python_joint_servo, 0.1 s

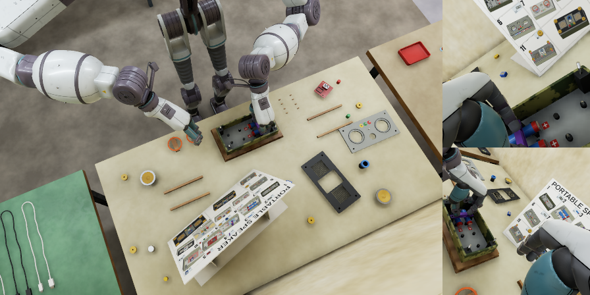R joints 38 77 -47 139 55 -55 28, 440 -236 192, -1 0 -100, 82 57 0, 119, tips 21 -14 152, 30 130 154, 6 130 154. L joints 24 28 -46 127 2 -93 53, 495 50 58, 0 1 -100, -100 -3 0, 11, tips 22 -36 154, 24 -79 155, 9 -56 80. Torso joints 568. Base. Camera 861 -262 1185, -29 12 -95, 41 91 -1
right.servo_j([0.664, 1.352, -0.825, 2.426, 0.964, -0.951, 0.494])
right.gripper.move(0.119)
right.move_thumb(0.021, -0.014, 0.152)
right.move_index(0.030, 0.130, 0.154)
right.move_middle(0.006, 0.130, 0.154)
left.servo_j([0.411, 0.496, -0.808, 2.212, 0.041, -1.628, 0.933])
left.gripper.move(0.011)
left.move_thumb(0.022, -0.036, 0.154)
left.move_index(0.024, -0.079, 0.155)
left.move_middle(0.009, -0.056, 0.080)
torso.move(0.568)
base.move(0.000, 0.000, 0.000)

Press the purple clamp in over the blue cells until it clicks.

right.move_thumb(0.021, -0.013, 0.152)
right.move_middle(0.006, 0.130, 0.155)
left.servo_j([0.411, 0.496, -0.808, 2.210, 0.039, -1.627, 0.933])
left.gripper.move(0.012)
left.move_thumb(0.022, -0.035, 0.154)
left.move_index(0.024, -0.080, 0.155)
left.move_middle(0.009, -0.055, 0.081)
